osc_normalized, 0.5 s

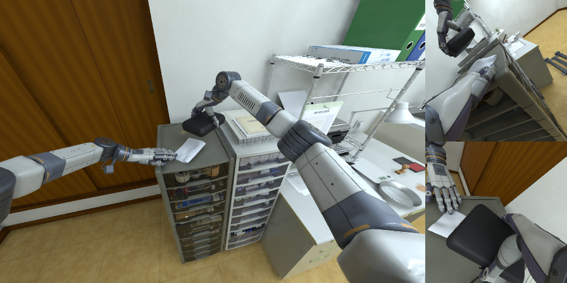R 748 -150 1175, 0 -1 -100, 77 64 0, 96, tips 15 -21 118, 21 114 118, 4 112 121, -12 112 119, -28 109 99. L 674 94 1009, 3 -31 -95, -9 95 -31, 29, tips 56 -104 74, 27 -144 97, 5 -153 102, -18 -144 98, -40 -124 84. Base. Head -15 36. Camera 134 -23 1522, 78 -21 -59, -26 -97 0

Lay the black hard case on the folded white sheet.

[-0.010, 0.268, -0.363, 0.007, 0.011, 0.164, -1.00, 0.000, 0.000, 0.000, 0.000, 0.000, 0.000, 0.000, 0.000, 0.000, 0.000, 0.000, 0.000, 0.000, 0.000, 0.000, 0.000, 0.000, 0.000, 0.000, 0.000, 0.000, 0.46, 0.000, 0.000, 0.000, 0.000, 0.000, 0.000, 0.000, 0.000, 0.000, 0.000, 0.000, 0.000, 0.000, 0.000, 0.000, 0.000, 0.000, 0.000, 0.000, 0.000]
